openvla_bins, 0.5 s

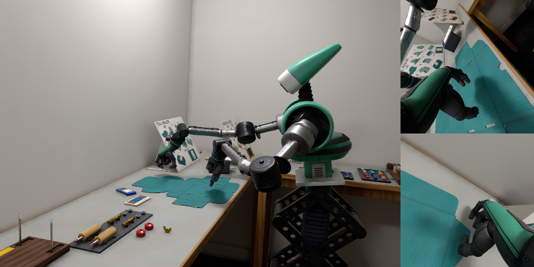R -170 183 1915, 7 99 7, -86 3 51, 24, tips 16 19 106, 17 74 107, 6 43 74, -10 40 66, -21 39 60. L 58 211 1682, -35 91 23, -21 17 -96, 60, tips 15 -10 124, 24 -84 125, 6 -84 125, -10 -40 66, -21 -39 59. Base. Camera 1292, 5 -99 -14

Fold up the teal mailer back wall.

125 142 132 128 128 128 66 128 128 128 128 128 128 128 128 128 128 128 128 128 128 128 126 142 133 128 129 128 159 128 128 128 128 128 128 128 128 128 128 128 128 128 128 128 128 128 128
